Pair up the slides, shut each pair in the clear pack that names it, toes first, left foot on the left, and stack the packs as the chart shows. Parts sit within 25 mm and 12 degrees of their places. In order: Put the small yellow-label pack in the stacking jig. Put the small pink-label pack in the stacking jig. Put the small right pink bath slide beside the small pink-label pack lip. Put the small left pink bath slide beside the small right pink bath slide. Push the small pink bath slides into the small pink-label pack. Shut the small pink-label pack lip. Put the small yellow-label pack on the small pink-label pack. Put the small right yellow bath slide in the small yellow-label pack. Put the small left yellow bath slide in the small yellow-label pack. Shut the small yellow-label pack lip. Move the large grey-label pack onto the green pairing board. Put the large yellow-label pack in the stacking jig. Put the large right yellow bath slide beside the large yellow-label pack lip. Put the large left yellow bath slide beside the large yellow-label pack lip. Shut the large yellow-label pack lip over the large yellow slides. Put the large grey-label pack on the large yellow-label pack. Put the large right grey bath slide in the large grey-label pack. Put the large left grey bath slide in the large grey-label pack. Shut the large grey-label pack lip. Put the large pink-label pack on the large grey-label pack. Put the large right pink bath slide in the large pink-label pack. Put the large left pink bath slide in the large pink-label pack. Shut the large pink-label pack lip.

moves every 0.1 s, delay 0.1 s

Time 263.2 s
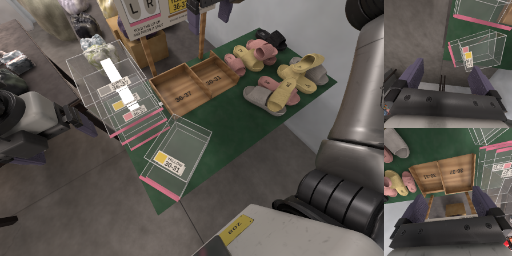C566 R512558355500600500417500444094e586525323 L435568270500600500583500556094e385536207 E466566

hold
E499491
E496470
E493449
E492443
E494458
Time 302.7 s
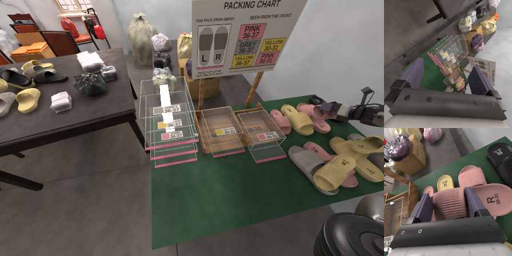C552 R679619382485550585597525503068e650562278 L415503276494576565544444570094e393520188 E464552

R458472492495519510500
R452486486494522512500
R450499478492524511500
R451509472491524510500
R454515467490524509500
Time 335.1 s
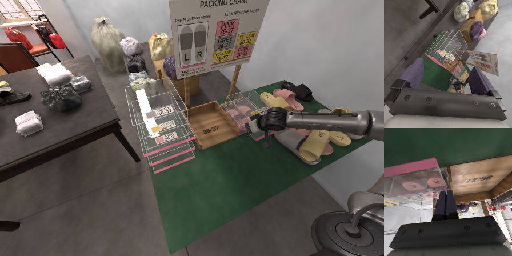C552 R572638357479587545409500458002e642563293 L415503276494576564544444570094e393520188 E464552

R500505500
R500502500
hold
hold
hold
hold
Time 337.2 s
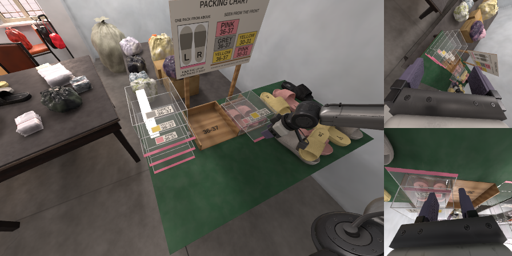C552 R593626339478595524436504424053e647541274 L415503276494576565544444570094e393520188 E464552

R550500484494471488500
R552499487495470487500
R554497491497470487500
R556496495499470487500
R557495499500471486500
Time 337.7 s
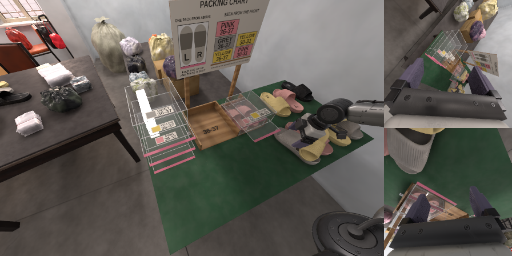C552 R618626333490599509481507402084e649537266 L415503276494576564544444570094e393520188 E464552

R557495503501471486500
R556494508503470487500
R554492511505470487500
R552490515507471487500
R549491518507471488500
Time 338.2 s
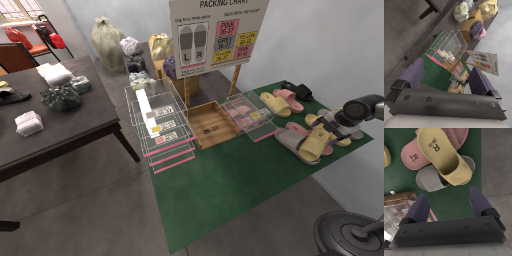C552 R649622336509599514538510408084e650536259 L415503276494576564544444570094e393520188 E464552

R544493520507473490500
R536498521508476492500
R523512517506485494500
R512524513503493497500
R504523509
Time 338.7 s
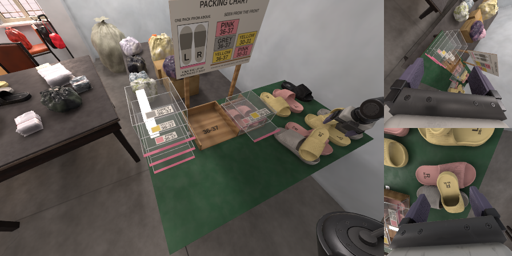C552 R668625346514594530572511432084e653545260 L415503276494576564544444570094e393520188 E464552

R501515505
R500508502
hold
hold
hold
R498500501501500496500
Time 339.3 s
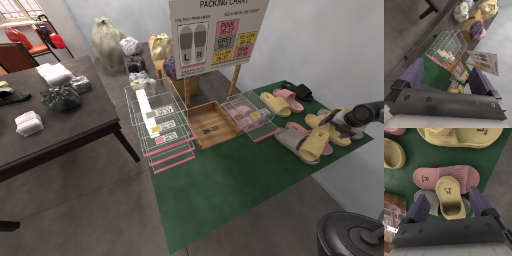C552 R669629348514594530573511432084e653547262 L415503276494576564544444570094e393520188 E464552

R496502503501499492500
R497511505501499493500
R499521506500500496500
R502525505500500498500
R503524504
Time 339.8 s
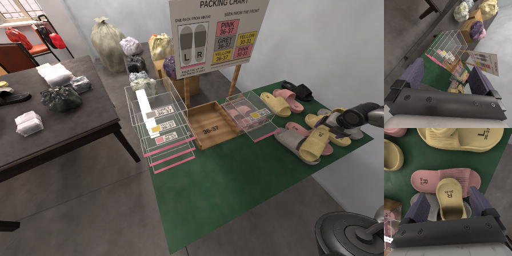C552 R668635350523592531574504433084e652548268 L415503276494576564544444570094e393520188 E464552

R503521504
R502518503
R501511502
hold
hold
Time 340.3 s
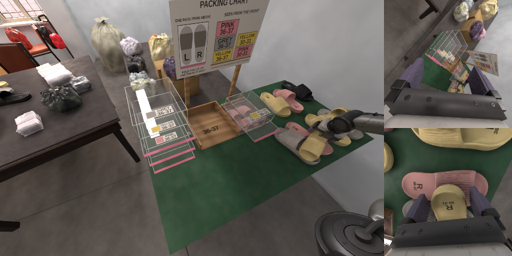C552 R669644351523592532574504433084e651552273 L415503276494576564545444570094e393520188 E464552

R500499500500500500460
R500500500500500500460
R499500500500500500460
hold
R500500500500500500460
R501500500500500500460
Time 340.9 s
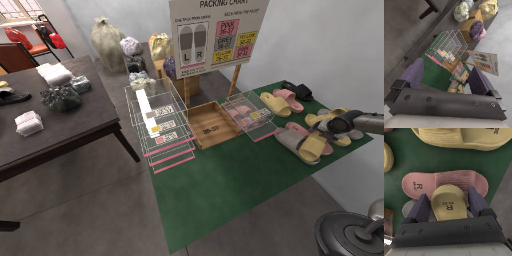C552 R669644351523592532574504433069e651551273 L415503276494576564544444570094e393520188 E464552

R500500500500500500490
R500500500500500500490
R500500500500500500490
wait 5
R499487499
R498472497
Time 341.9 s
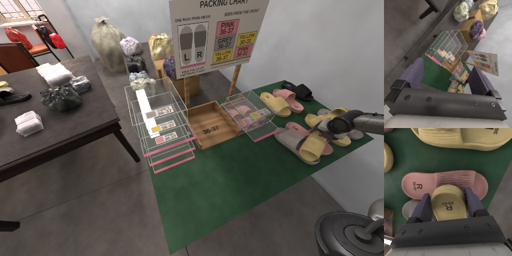C552 R668642351523592532574505433066e651550272 L415503276494576564545444570094e393520188 E464552

R500460498
R499457500500502501500
R493468499500510504500
R485485495501518508500
R478499492501524511500e501499496
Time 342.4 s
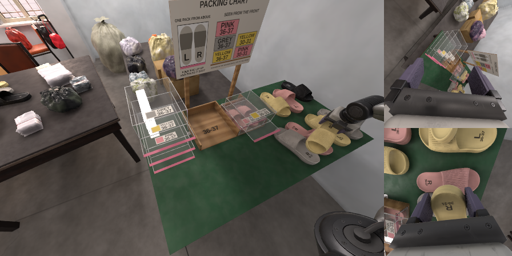C552 R666625350523593530566508426066e651543265 L415503276494576564544444570094e393520188 E464552

R474507489501528513500
R473510488501530513500
R474509487500531512500
R474508486499531512500
R474508485499531511500
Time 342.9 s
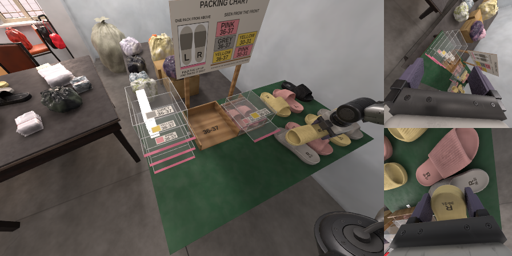C552 R652629344515597521514519403066e651542264 L415504276494576564544444570094e393520188 E464552

R475508483498532510500
R475508483497532509500
R475507483497532508500
R475506482496532507500
R476505480496532506500
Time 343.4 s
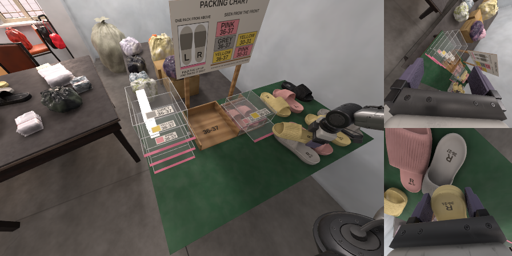C552 R638633335508599510454512412066e650540265 L415504276494576564544444570094e393520188 E464552

R477505480496532505500
R478505480495531505500
R480504482495528504500
R485502486496521502500
R491501491497513501500
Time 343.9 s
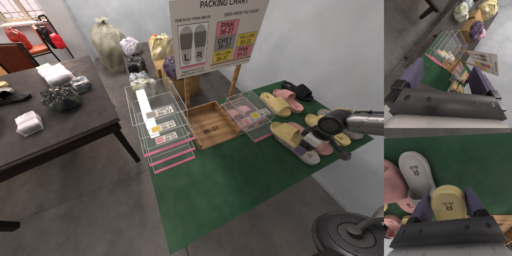C552 R627636324502600498413501450066e649538266 L415504276494576564544444570094e393520188 E464552

R496500496499507501500
R499500499
R500500500500500500500
hold
R499500501
R498502505
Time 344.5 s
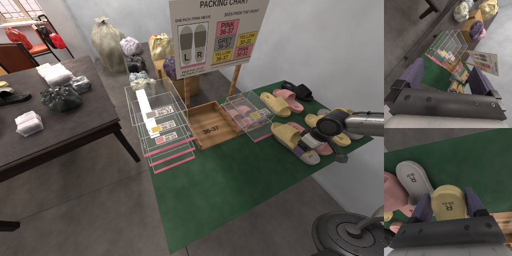C552 R625636322501600496409500458066e649537266 L415503276494576564545444570094e393520188 E464552

R496504510
R491506520e500516515
R487509528501499500500
R485510532
R485509532
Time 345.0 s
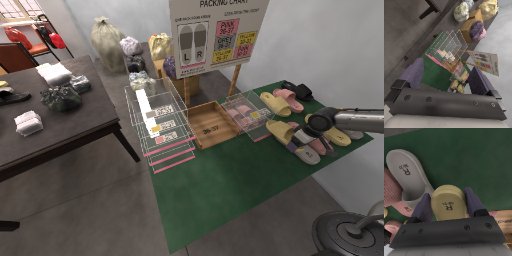C552 R620639332501600497409500458066e648546276 L415503276494576564544444570094e393520188 E464552

R486508531
R487507529
R487504528
R487502527
R488501527
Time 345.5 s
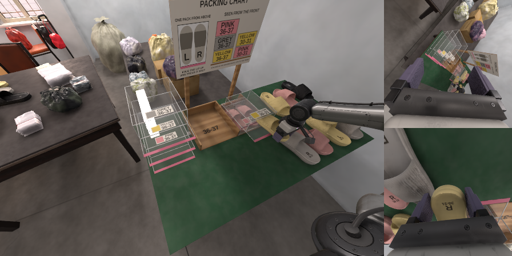C552 R613643349501600497409500458066e645557288 L415503276494576564544444570094e393520188 E464552

R489501524500500499510
R493501515
hold
hold
hold
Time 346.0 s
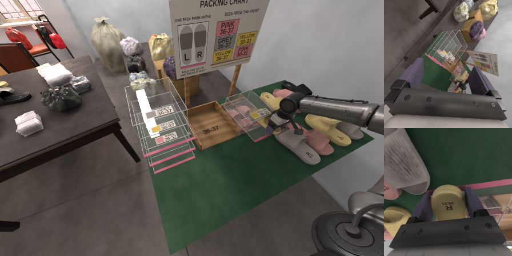C552 R609643357502600497409500458072e642563292 L415503276494576564545444570094e394520188 E464552

hold
hold
hold
R501494497
R503487494
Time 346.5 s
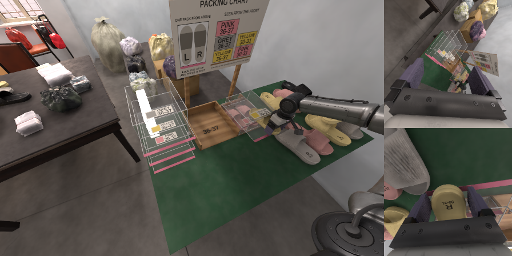C552 R609643357502600497409500458076e642563292 L415503276494576564545444570094e393520188 E464552

R506477489500500501500
R510470485499499501506
R519472491495493499500
R528480499489486497509
R536487508484479494500
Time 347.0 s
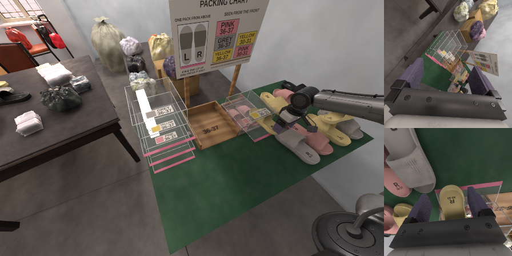C552 R616630352503600492413499451076e645555286 L415503276494576564544444570094e393520188 E464552

R542492514482475492500
R545494516482473490500
R546495516483473488500
R546495517484473486500
R546494518485473484500
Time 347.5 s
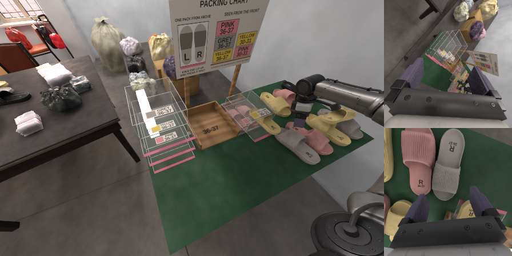C552 R637626358526592470440491421085e641563294 L415503276494576564544444570094e393520188 E464552

R547493518487472482500
R548493519489472481500
R547493521491472480500
R546493522493472479500
R546492522496472479500
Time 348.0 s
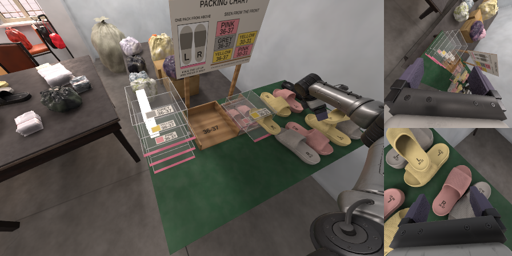C552 R665622369571567477486481403085e637573300 L415503276494576564544444570094e393520188 E464552

R546492523498472479500
R544493523499473479500
R541497521501475481500
R533510513502482487500
R525521505501491493500
